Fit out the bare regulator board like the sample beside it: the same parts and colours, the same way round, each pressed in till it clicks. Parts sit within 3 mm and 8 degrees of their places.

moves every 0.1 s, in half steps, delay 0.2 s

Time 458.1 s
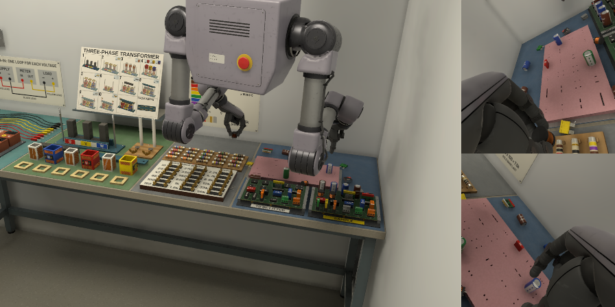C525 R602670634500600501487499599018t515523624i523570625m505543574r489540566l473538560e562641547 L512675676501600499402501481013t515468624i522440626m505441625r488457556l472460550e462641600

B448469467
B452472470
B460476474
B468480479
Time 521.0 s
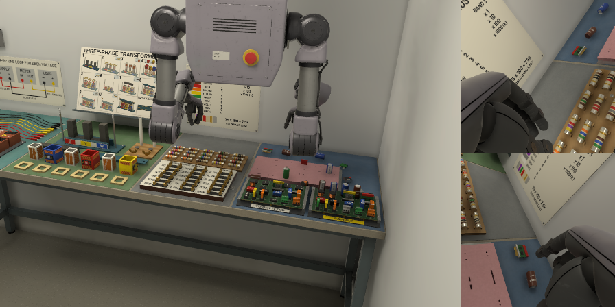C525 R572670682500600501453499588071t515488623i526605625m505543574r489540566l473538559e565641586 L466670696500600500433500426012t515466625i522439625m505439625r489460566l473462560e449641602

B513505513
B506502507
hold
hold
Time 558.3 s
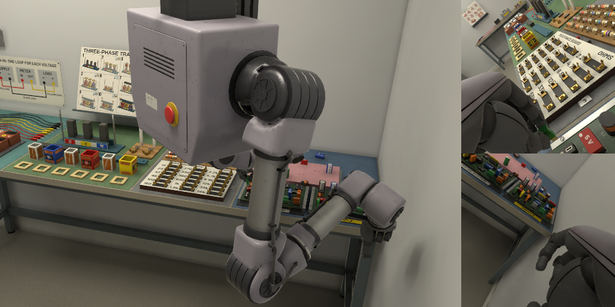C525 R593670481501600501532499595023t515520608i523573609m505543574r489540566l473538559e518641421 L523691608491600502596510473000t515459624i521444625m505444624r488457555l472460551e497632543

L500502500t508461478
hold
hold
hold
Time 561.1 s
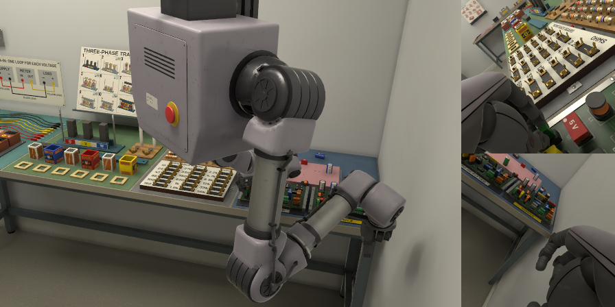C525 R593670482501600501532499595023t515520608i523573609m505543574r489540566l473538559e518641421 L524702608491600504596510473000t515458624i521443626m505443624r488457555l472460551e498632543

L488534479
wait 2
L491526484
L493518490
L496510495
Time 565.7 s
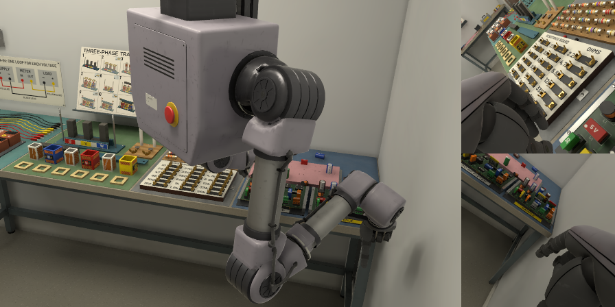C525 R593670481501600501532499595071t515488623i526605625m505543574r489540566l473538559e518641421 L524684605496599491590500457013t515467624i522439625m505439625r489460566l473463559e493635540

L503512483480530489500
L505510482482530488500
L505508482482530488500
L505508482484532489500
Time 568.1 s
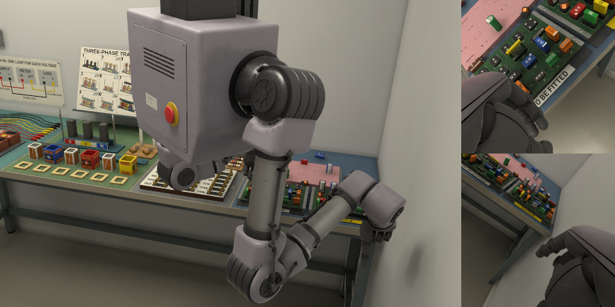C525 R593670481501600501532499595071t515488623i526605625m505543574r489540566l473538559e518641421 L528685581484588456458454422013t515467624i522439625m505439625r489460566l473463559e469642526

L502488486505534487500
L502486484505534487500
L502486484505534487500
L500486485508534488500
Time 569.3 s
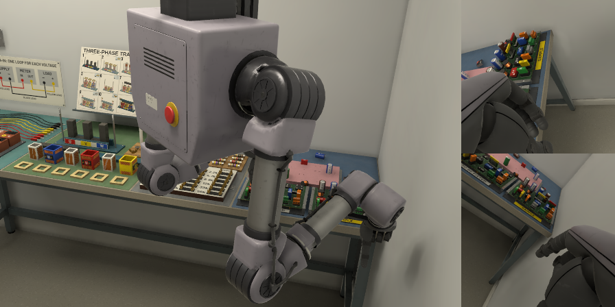C525 R593670481501600501532499595071t515488623i526605625m505543574r489540566l473538559e518641421 L529676572488598485405484472013t515467624i522439625m505439625r489460566l473463559e457642519

L502478486515530485500
L505478487515528485500
L502486490509518491500
hold
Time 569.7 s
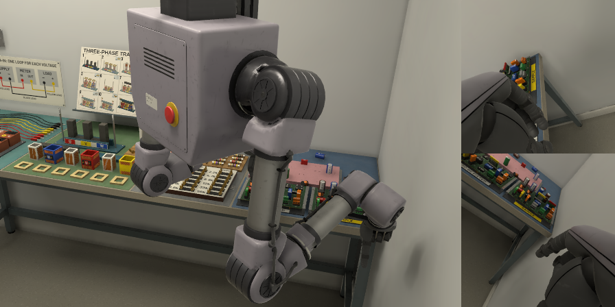C525 R593670481501600501532499595071t515488623i526605625m505543574r489540566l473538559e518641421 L530671569497600498400497494013t515467624i522439625m505439625r489460566l473463559e452642517

L500500500
hold
hold
hold
hold
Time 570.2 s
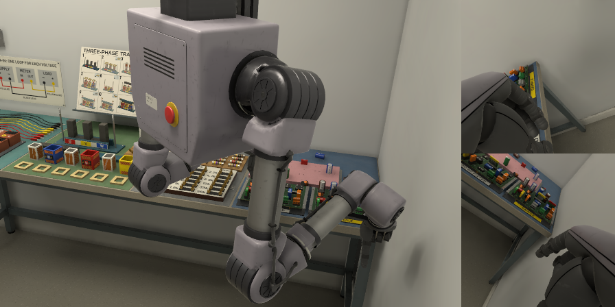C525 R593670481501600501532499595071t515488623i526605625m505543574r489540566l473538559e518641421 L531670568500600500400500499013t515467624i522439625m505439625r489460566l473463559e451641516

R501500502
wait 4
B501502502
B505507507
B511514515
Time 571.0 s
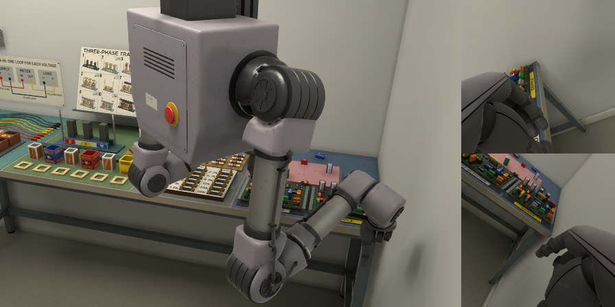C525 R593670481501600501532499595071t515488623i526605625m505543574r489540566l473538559e518641421 L531670568500600500400500499013t515467624i522439625m505439625r489460566l473463559e451641516

B516523523
B521530531
B526538538
B530543544
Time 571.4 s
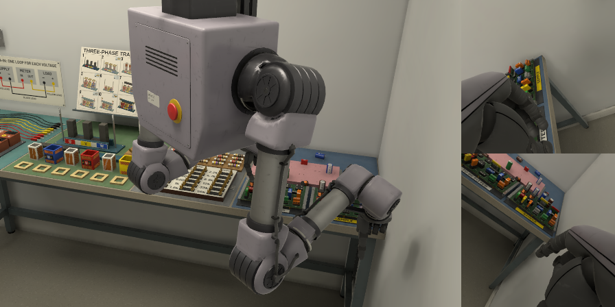C525 R593670492501600501528499596071t515488623i526605625m505543574r489540566l473538559e520641429 L527670577500600500400500495013t515467624i522439625m505439625r489460566l473463559e449641521

B533549549
B535552552
B537555556
B537556557
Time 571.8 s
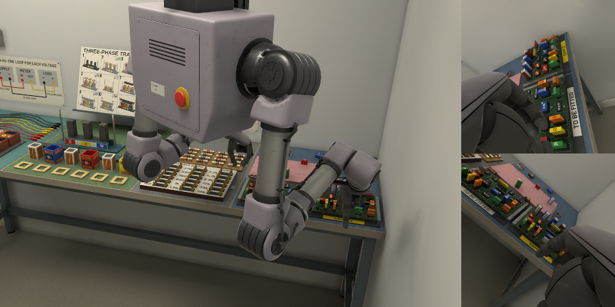C525 R589670523501600501518499598071t515488623i526605625m505543574r489540566l473538559e524641456 L514670599500600500401500484013t515467624i522439625m505439625r489460566l473463559e442641538

B538557558
B537557557
B536555555
B534551552
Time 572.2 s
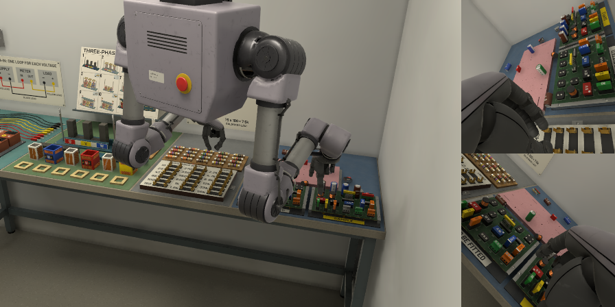C525 R575670573500600501499499600071t515488623i526605625m505543574r489540566l473538559e524641492 L487670635500600500406500465013t515467624i522439625m505439625r489460566l473463559e429641559

B532547547
B527540541
B523534534
B519527528
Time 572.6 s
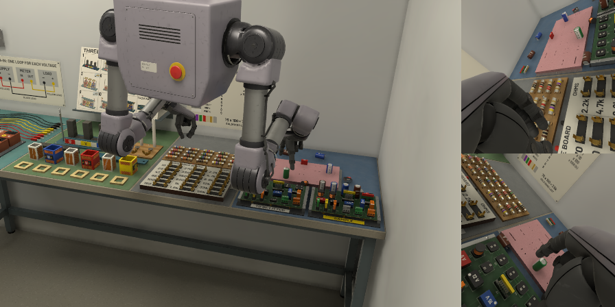C525 R556670613500600501483499599071t515488623i526605625m505543574r489540566l473538559e519641525 L459670660500600500413500451013t515467624i522439625m505439625r489460566l473463559e414641576

B514519520
B508510511
hold
hold
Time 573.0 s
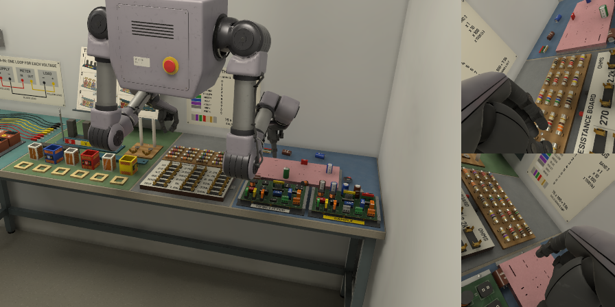C525 R542670634500600501475499597071t515488623i526605625m505543574r489540566l473538559e513641542 L442670672500600500417500444013t515467624i522439625m505439625r489460566l473463559e405641584

hold
hold
hold
hold
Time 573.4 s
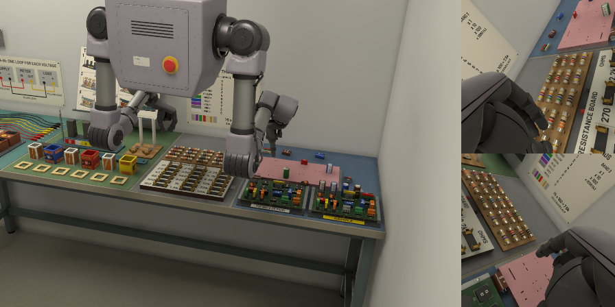C525 R542670634500600501474499597071t515488623i526605625m505543574r489540566l473538559e513641543 L442670672500600500418500443013t515467624i522439625m505439625r489460566l473463559e404641584

hold
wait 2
R515518500491514500500t500505501i499496501
R530534500482526499500t500510501i499493501
R538540501479532496500t500512501i499491501
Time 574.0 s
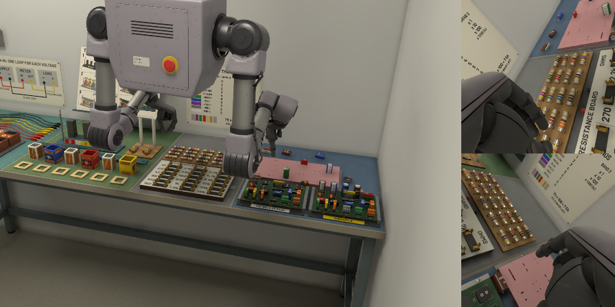C525 R542670634500600501474499597071t515488623i526605625m505543574r489540566l473538559e513641543 L442670672500600500418500443013t515467624i522439625m505439625r489460566l473463559e404641584

R537538499479532496500t500512501i499490500
R534536498479532496500t500511500i499490500
R534534498480532494500t500511500i499490500
R534532498481532491500t500511500i499490500
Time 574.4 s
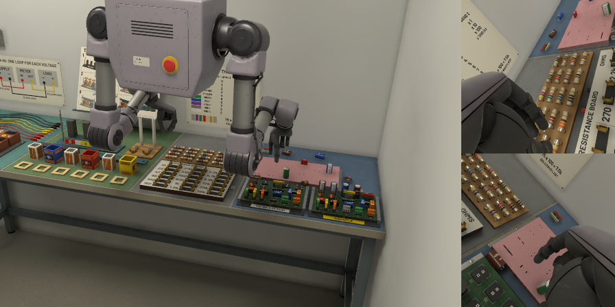C525 R549678633500599487495513599053t515500624i525594626m505543574r489540566l473538559e514642548 L441670672500600500418500443013t515467624i522439625m505439625r489460566l473463559e404641584

R531530497483532490500t500511500i499489500
R531528497483532490500t500511500i499489500
R531526497483532490500t500508500i499489500
R531522497484532488500t500506500i499495500
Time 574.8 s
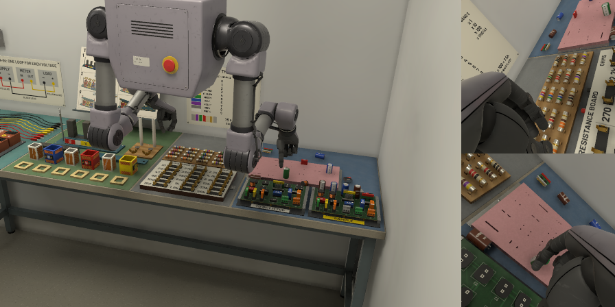C525 R557685632499596471523528593031t515516624i523579626m505543574r489540566l473538559e514642554 L441670672500600500418500443013t515467624i522439625m505439625r489460566l473463559e404641584

R529520496485532485500t500501500i500496500
R528518498485532485500t500498500
R528518498486532482500t500502500i499493499m500500499r500500499
R529514500487530482500t500501500i500499500m500500501r500501500
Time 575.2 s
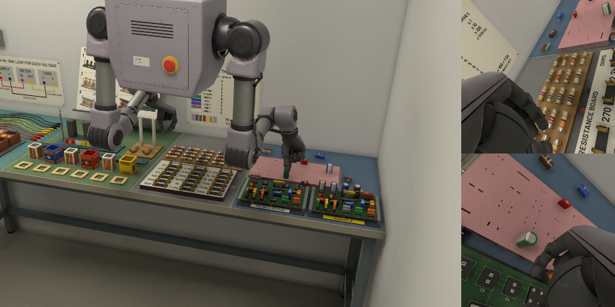C525 R564690631498591460547536580020t515522624i523571626m505543574r489540566l473538559e514642560 L441670672500600500418500443013t515467624i522439625m505439625r489460566l473463559e404641584

R526510499487528480500t500502500
R527506501488528477500m500500501r500500501
R526504504489528476500
R524504505490528474500
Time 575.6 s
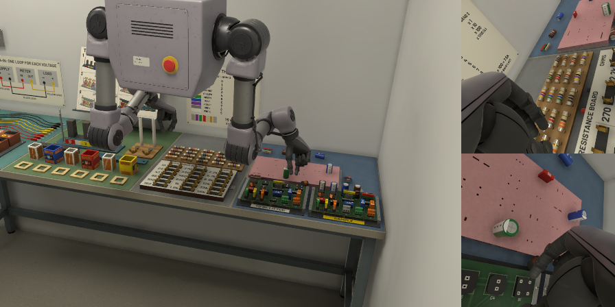C525 R570693630501587451569536563019t515522624i522569626m505543575r489541566l473538559e514642567 L442670672500600500418500443013t515467624i522439625m505439625r489460566l473463559e404641584

R523500507492524473500
R520496511494522472500
R522492514495522469500
R521488517496520467500
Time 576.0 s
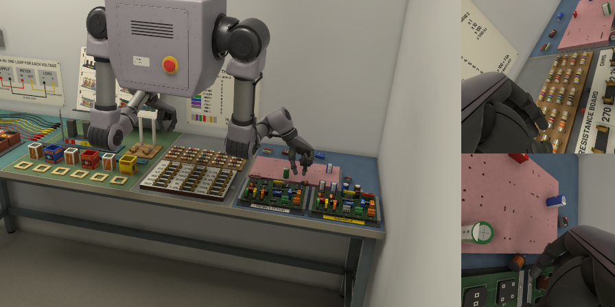C525 R575693631506583444586524546019t515523624i522569626m505543575r489540566l473538559e515640574 L441670672500600500418500443013t515467624i522439625m505439625r489460566l473463559e404641584

R517490519496516467500
R512516517498512472500
R508540514500508480500
R505534506500502489500
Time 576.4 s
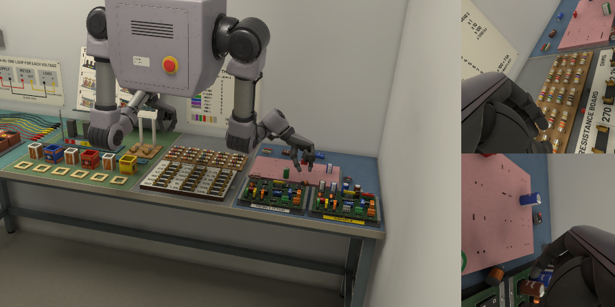C525 R580691635517578440595504532019t515523624i522569626m505543575r489540566l473538559e515638582 L441670672500600500418500443013t515467624i522439625m505439625r489460566l473463559e404641584

hold
hold
R500500500
R500504500503502501500
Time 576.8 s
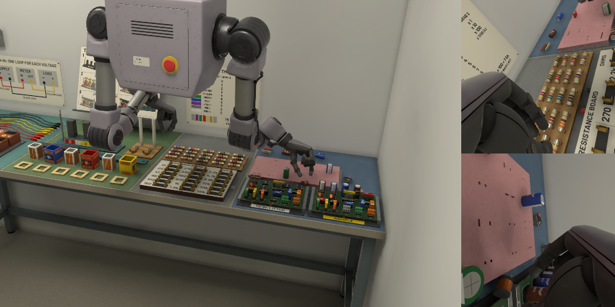C525 R581696636522577439595497531019t515523624i522569626m505543575r489540566l473538559e516637586 L441670672500600500418500443013t515467624i522439625m505439625r489460566l473463559e404641584

R501522502509506505500
R502538504513508510500
R502538499510504507500
R500530496
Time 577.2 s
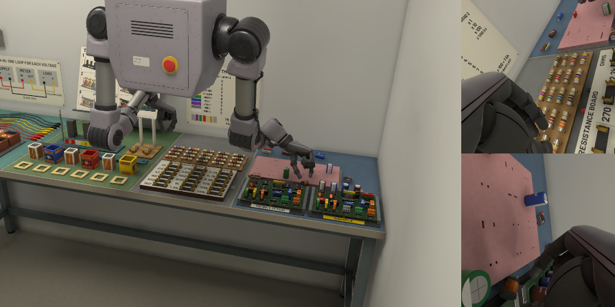C525 R581699636519579441596498529019t515523624i522569626m505543575r489540566l473538559e517637586 L441670672500600500418500443013t515467624i522439625m505439625r489460566l473463559e404641584

R499516494
hold
hold
R500500500t500502500i500497500
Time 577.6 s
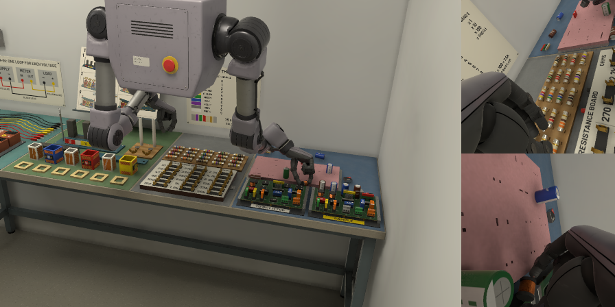C525 R581705636516582444596499527019t515523624i522570626m505543575r489540566l473538559e518637586 L441670672500600500418500443013t515467624i522439625m505439625r489460566l473463559e404641584

Rt500505500i499494500
Rt500505500
Rt500505500i499494500
Rt500505500i499494500
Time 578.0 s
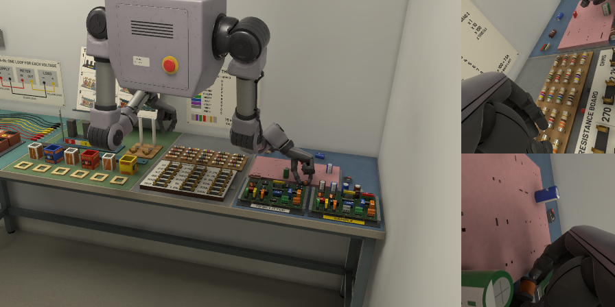C525 R581705636516582444596499527014t515526624i522566626m505543575r489540566l473538559e518637586 L441670672500600500418500443013t515467624i522439625m505439625r489460566l473463559e404641584

Rt500501500i500498500
Rt501505498i500494497m500500499r500500499
Rt501510497i499489496m500500497r500500497l500500497
Rt501514496i499487495
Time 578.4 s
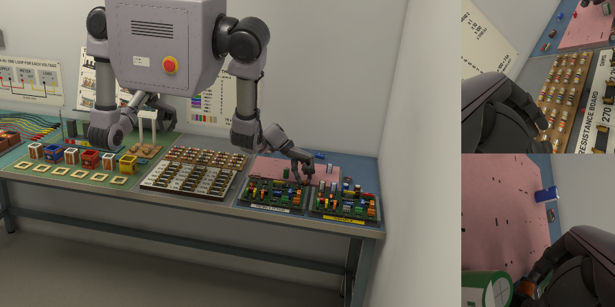C525 R581705636516582444596499527011t515527625i522563626m505543575r489540566l473538559e518637586 L442670672500600500418500443013t515467624i522439625m505439625r489460566l473463559e404641584

Rm500500497r500500497
Rt502513497m500500497r500500497l500500498
Rt503512497m500500497r500500497l500500498
Rt504512497m500500497r500500497l500500498
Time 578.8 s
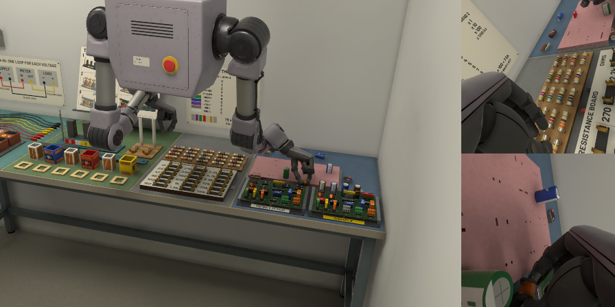C525 R581705636516582444596499527008t513529624i522561625m505543571r489540563l473538556e518637586 L441670672500600500418500443013t515467624i522439625m505439625r489460566l473463559e404641584

Rt503509498i499491497
Rt501503499i500497499m500500501r500500501l500500501
Rt499500500i500501500
Rt499499500
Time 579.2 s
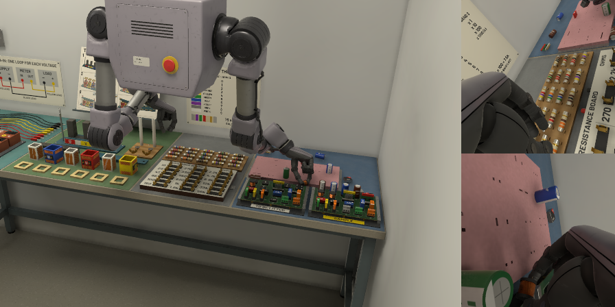C525 R581705636516582444596499527008t514529624i522561625m505543568r489540560l473538554e518637586 L441670672500600500418500443013t515467624i522439625m505439625r489460566l473463559e404641584

hold
Rt500499500i500501500
Rt500497500i500503500
Rt501495500i501507500m500500502r500500502l500500501
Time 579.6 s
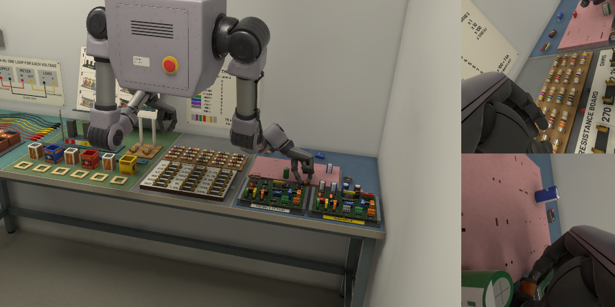C525 R581705636516582444596499527011t513527624i522563626m505543570r489540561l473538555e518637586 L441670672500600500418500443013t515467624i522439625m505439625r489460566l473463559e404641584

Rm500500503r500500503l500500503
Rt501498500i500503500m500500503r500500503
R500498500t501500500m500500502r500500503l500500502
R500488504m500500502l500500501
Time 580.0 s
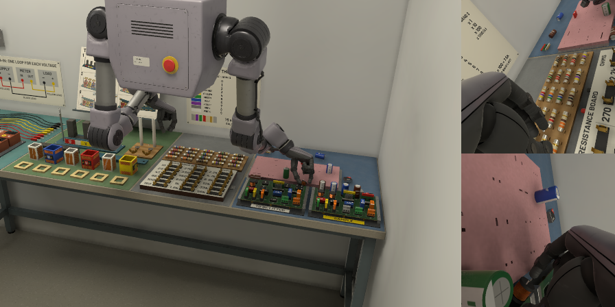C525 R581705636516582444596499527018t514523624i522570626m505543572r489540564l473538557e518637586 L441670672500600500418500443013t515467624i522439625m505439625r489460566l473463559e404641584

R497476508l500500501
R497464503494496496500
R498460496485494491500
R498472496
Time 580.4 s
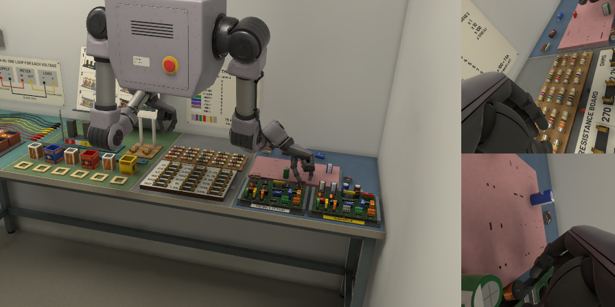C525 R581701637517581444596499527018t515523624i522569626m505543574r489540566l473538559e518637586 L442670672500600500418500443013t515467624i522439625m505439625r489460566l473463559e404641584

R500488500497498497500
hold
hold
R501500502
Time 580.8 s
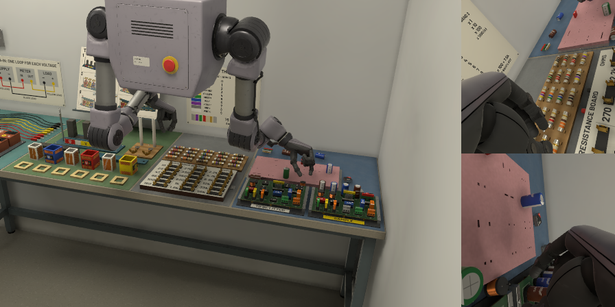C525 R581696636521577440595497530018t515523624i522569626m505543574r489540566l473538559e516637586 L442670672500600500418500443013t515467624i522439625m505439625r489460566l473463559e404641584

hold
R500502500507504501500
R499504498519514503500
R500506496528520505500
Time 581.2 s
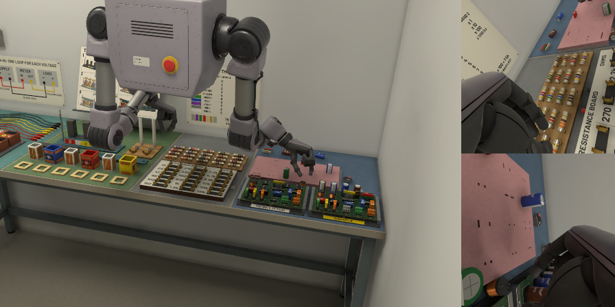C525 R581697636521577440595497530018t515523624i522569626m505543574r489540566l473538559e516637586 L441670672500600500418500443013t515467624i522439625m505439625r489460566l473463559e404641584

R501506497531522506500
R498506496531524506500
R498506496530524504500
R498506496530522504500
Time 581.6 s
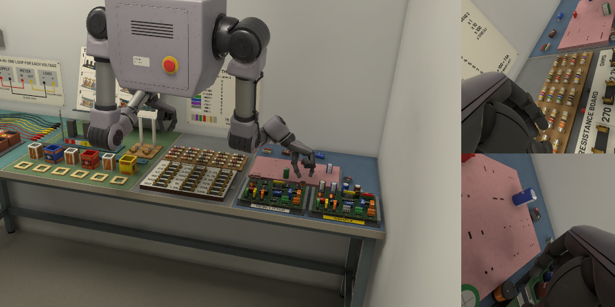C525 R580698636510589455599496515018t515523624i522569626m505543574r489540566l473538559e517638582 L442670672500600500418500443013t515467624i522439625m505439625r489460566l473463559e404641584

R498506496531522506500
R498506496531522506500
R498508496530522504500
R498512496528522505500
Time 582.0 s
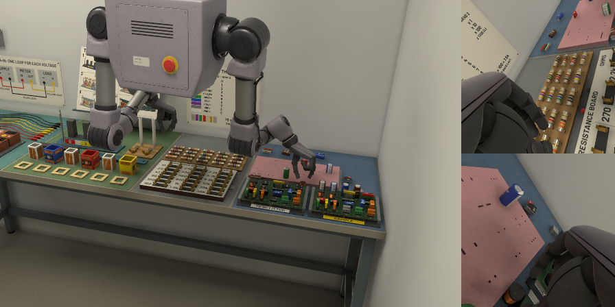C525 R580700636501597476600498496018t515523624i522569626m505543574r489540566l473538559e517640577 L441670672500600500418500443013t515467624i522439625m505439625r489460566l473463559e404641584

R498518495527520506500
R498522496519514503500
R499526498509506500500
R498522501
